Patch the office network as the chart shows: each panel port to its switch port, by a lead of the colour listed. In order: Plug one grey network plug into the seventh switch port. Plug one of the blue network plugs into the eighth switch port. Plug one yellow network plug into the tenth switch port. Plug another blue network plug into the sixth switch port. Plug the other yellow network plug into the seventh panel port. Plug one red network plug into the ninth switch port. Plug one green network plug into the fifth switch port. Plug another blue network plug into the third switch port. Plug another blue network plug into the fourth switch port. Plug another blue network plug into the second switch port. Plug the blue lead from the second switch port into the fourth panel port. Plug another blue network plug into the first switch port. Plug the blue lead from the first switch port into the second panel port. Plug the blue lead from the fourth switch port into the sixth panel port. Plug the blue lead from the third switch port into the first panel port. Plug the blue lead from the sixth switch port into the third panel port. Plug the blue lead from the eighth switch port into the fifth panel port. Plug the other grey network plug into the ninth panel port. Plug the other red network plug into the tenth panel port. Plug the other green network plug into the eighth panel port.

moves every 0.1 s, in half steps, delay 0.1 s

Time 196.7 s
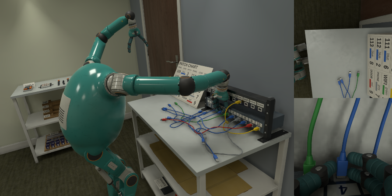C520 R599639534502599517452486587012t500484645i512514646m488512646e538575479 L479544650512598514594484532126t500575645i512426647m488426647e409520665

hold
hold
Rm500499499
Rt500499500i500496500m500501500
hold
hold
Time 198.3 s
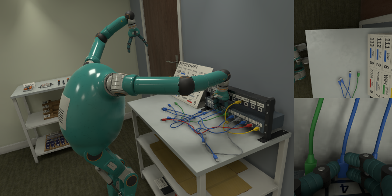C520 R600639533501599517452486587005t500488643i512509645m488511646e539576481 L478544650512598514594484531126t500575645i512426647m488426647e409520665

hold
hold
hold
R496500501t500525485i500480489m500478489
Rt500513494i500491496m500490496
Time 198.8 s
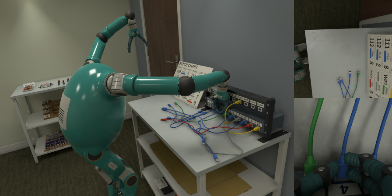C520 R599639533502598517452486587005t500488644i512509645m488511646e538575479 L479544650512598514594484532126t500575645i512426647m488426647e409520665

Rt500498500i500505500m500503500
Rt500493502i500510501m500508501
Rt500492502i500510501m500508501
Rt500493502
Rt500498500i500502500m500502500
hold
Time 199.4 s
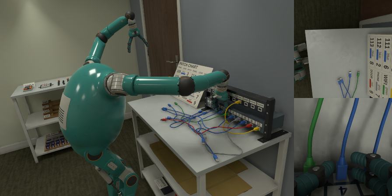C520 R599639533502599517452486587023t500479646i512519646m488519647e538575479 L479544650512598514594484532126t500575645i512426647m488426647e409520665

Rt500501500
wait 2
R489476496t500498500i500502500m500502500
R476450491
R462434488498502500500
R452430489494502501500
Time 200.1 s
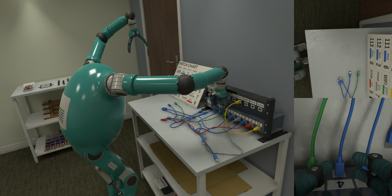C520 R594631532502599517452486587026t500478646i512521646m488521646e536571473 L479544650512598514594484532126t500575645i512426647m488426647e409520665

R460414506494502501500e494456489
R476404526494502501500e507460519
R479406552492504501500
R479424572492504501500
R477488576492504501500
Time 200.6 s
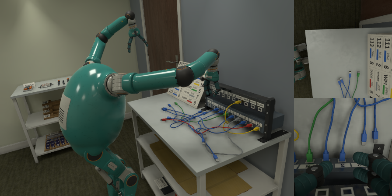C520 R586607541503599511455492589026t500478646i512521646m488521646e538562479 L479544650512598514594484532126t500575645i512426647m488426647e409521665

R480554570492502501500
R486594553492502501500
R491604536494504501500
R491604524496504501500e505538521
R493592519496502501500
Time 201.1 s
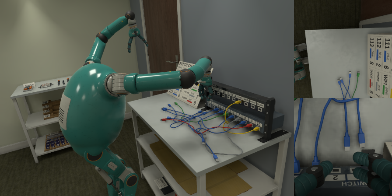C520 R582629554502600504458497591026t500478646i512521646m488521646e541571489 L479544650512598514594484531126t500575645i512426647m488426647e409521665

R498556510
hold
hold
hold
R507522503t500503500i500497500m500497500
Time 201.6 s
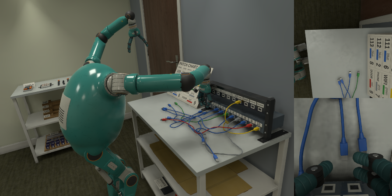C520 R582636556502600503458498591026t500478646i512521646m488521646e541574491 L479544650512598514594484532126t500575645i512426647m488426647e409520665

R513544506t500507498i500496499m500495499
R513550506t500502500i500498500m500498500
R509540505502500498500t500507498i500496499m500495499
R504534501t500498501i500500501m500501501
R500528500t500496501i500503501m500503501
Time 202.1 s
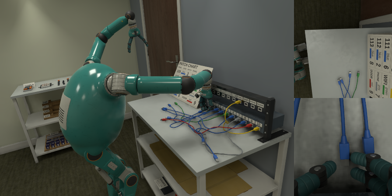C520 R585647557502600503458498591016t500484644i512517646m488516646e541580494 L479544650512598514594484532126t500575645i512426647m488426647e409521665

R496518501t500494501
R490506501t500497500i500502500
R488502498m500501500
R487502494
R487504492t500500501
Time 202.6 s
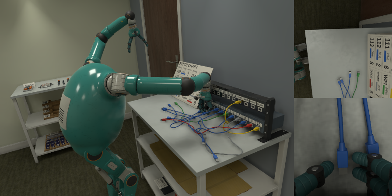C520 R583649557503600503458498591023t500479645i512520646m488520647e541581492 L479544650512598514594484532126t500575645i512426647m488426647e409521665

R489506492
R493506493
R495508497
Rt500498501
Rt500503501i500496501m500495500
Rt500504500i500496500m500494499
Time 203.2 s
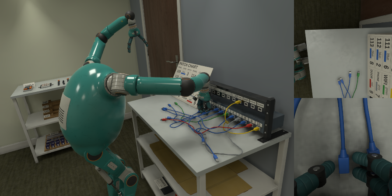C520 R581649556503600503458498591021t500481645i512519647m488519647e541581491 L479544650512598514594484532126t500575645i512426647m488426647e409521665

Rt500504500i500495500m500494500
Rt500505500i500494500m500495500
Rm500495500
Rt500504500i500495500m500494500
Rt500506498i500495498m500495498
Rt500519491i500486494m500486494
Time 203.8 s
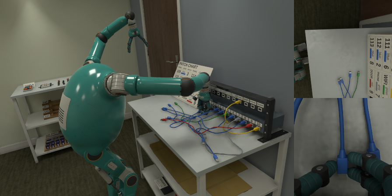C520 R581649555503600503458498591011t500484646i512513647m488512647e541580491 L478544650512598514594484532126t500575645i512426647m488426647e409521665

Rt500530482i500478488m500478488
Rt500532480i500476487m500475486
Ri500475487
hold
Ri500476488
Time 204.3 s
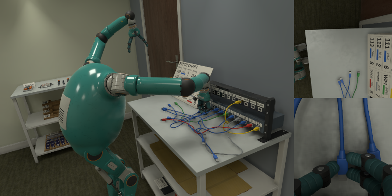C520 R581650555503600503458498591007t500487644i512512646m488511646e541581491 L479544650512598514594484532126t500575645i512426647m488426647e409521665

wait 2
R497476496
R495442495
R492414489504500497500e498452474
R487412480506500497500
R482440462506500497500
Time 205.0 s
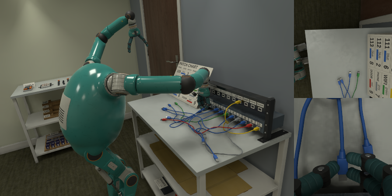C520 R580636554504600505458497591007t500487644i512512646m488511646e540572485 L479544650512598514594484532126t500575645i512426647m488426647e409520665

R483480454506500497500
R506522475
R533544505
R544544522
R541528520
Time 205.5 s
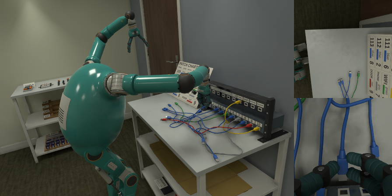C520 R582637549505600508458495591007t500487644i512512646m488511646e539574482 L479544650512598514594484532126t500575645i512426647m488426647e409521665

R526512510
R509502503
hold
hold
R511500506504500499500
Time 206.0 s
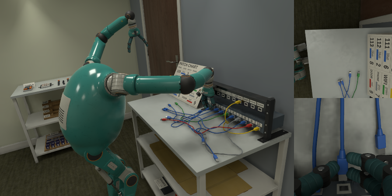C520 R586639551505600508458495591007t500487644i512512646m488511646e540576485 L479544650512598514594484531126t500575645i512426647m488426647e409520665

R520500511
R520500511
R515498508502500500500
R517500507
R520498509
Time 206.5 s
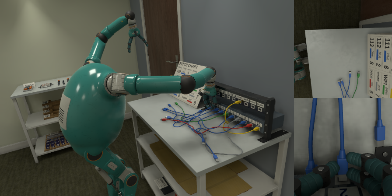C520 R590639553505599510458493590007t500487644i512512646m488511646e541576488 L479544650512598514594484532126t500575645i512426647m488426647e409520665

R520496509
R517498507t500523488i500481491m500480490
R509498505t500508497i500493498m500493498
R502498502t500499500i500501500m500501500
R498498500
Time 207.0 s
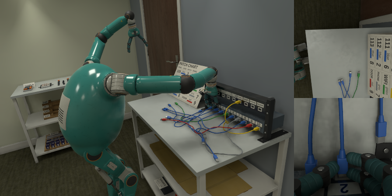C520 R592639553505599510458493590009t500486645i512513646m488512647e541577490 L478544650512598514594484531126t500575645i512426647m488426647e409520665

R496498499
R494498499
R491500497
hold
Rt500502499
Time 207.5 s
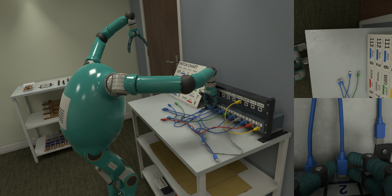C520 R591639553506599511458493590012t500484645i512514646m488513647e541577489 L479544650512598514594484532126t500575645i512426647m488426647e409520665

hold
Rt500498501i500496501
Ri500496500
Ri500495500
Rt500505498i500496498m500495498
Rt500514494i500490495m500489495
